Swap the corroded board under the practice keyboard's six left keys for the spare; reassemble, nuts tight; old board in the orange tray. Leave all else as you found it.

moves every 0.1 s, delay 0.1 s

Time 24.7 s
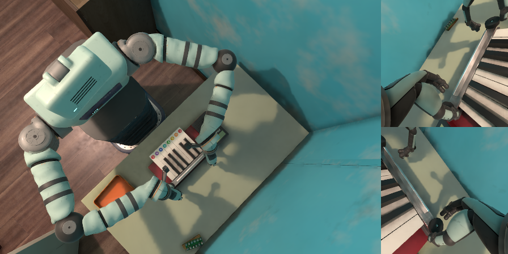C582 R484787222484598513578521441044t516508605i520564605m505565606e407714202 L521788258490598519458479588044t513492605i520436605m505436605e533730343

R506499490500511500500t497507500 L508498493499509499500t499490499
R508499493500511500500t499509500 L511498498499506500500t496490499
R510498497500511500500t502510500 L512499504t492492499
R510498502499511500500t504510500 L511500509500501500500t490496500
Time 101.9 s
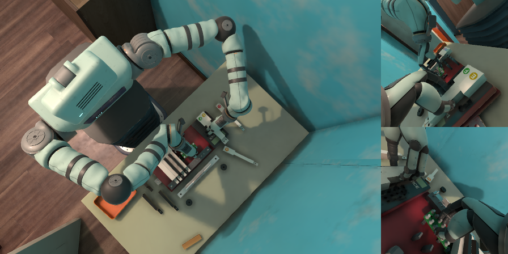C582 R502789264501600500575499434016t512524604i520553605m506552605e444703232 L528788289492599493571511570020t513477604i520444605m506444605e533730375

hold
R499499500500499500500
R499501501499495499500
R499504502499492498500
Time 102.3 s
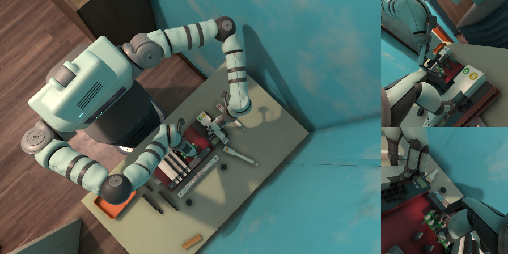C582 R503789264501600500576499436016t511524604i520552605m506552605e444703232 L528788289492599493571511570020t513477604i520444605m506444605e533730375

R499503501
hold
R499499500500499500500
hold
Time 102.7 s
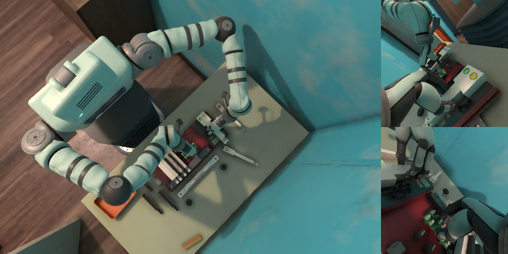C582 R503791264503600499581497441016t511524604i520552605m506552605e444705231 L528788289492599493571511570020t513477604i520444605m506444605e533730375

hold
R498500500
R498503501500501499500
R499504501
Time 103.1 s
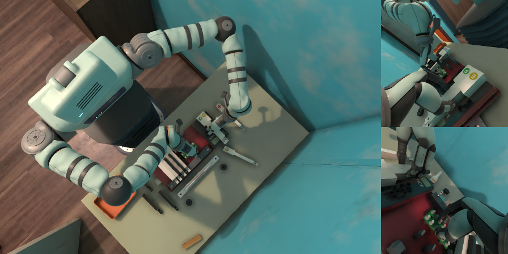C582 R503792264503600499580497441016t511524604i520552605m506552605e444705231 L528788289492599493571511570020t513477604i520444605m506444605e533730375

R499503500
R499502500m500499500
hold
R499500500
